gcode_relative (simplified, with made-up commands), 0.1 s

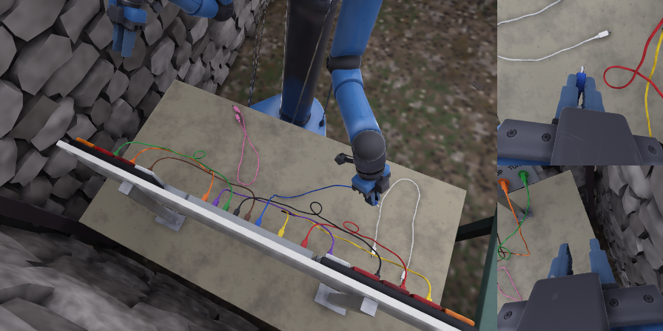R 465 -301 386, 67 0 -74, 0 -100 0, 26. L 368 508 184, 10 42 -90, 97 -24 -1, 11. Base. Camera 743 393 1042, -27 -26 -93, -59 81 -5

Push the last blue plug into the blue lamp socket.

T2 G91 G1 X19.7 Y1.9 Z12.9 A0.2 B-0.2 C-7.5 S0.4
